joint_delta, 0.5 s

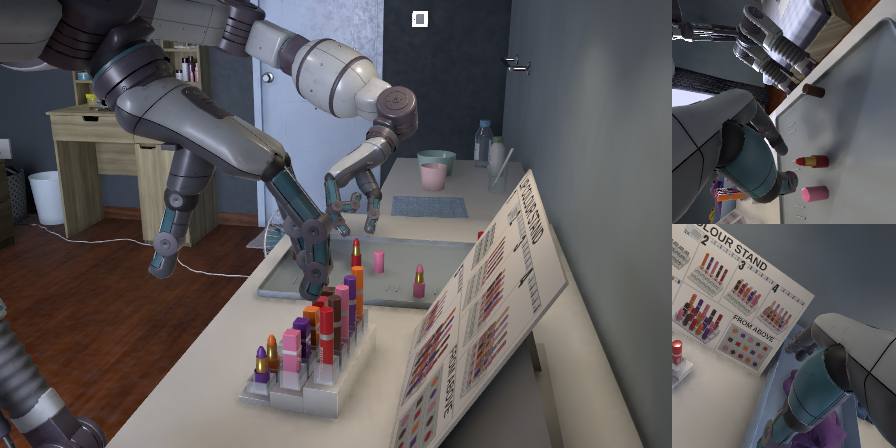R joints 106 76 -85 136 -127 72 -114, 582 -280 252, 0 0 -100, 100 0 0, 119, tips 21 -14 152, 30 130 154, 6 130 155. L joints 97 74 -96 96 134 -77 -158, 557 383 88, 27 -51 -82, 89 46 0, 14, tips 22 -34 153, 23 -82 155, 9 -54 93. Torso joints 475. Base. Camera 793 -796 462, -22 93 -30, 97 23 0

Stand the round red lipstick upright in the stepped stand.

R500500500500500500500500t500500500i500500500 L487494499493496510492501t500501500i500500500m500500500 B500500500
